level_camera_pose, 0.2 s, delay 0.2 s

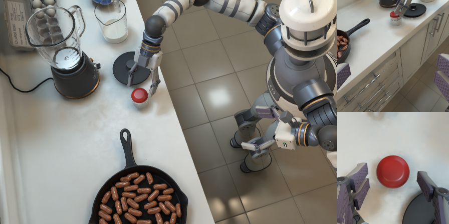R -111 1063 586, -25 82 -52, -90 0 44, 76. L 236 961 384, -79 52 34, 46 12 88, 120. Camera 2057, -1 91 42, 100 1 0
R472766397475582448410500544076 L559740346421552534546512588120

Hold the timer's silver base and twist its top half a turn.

R470772392475582448410500544076
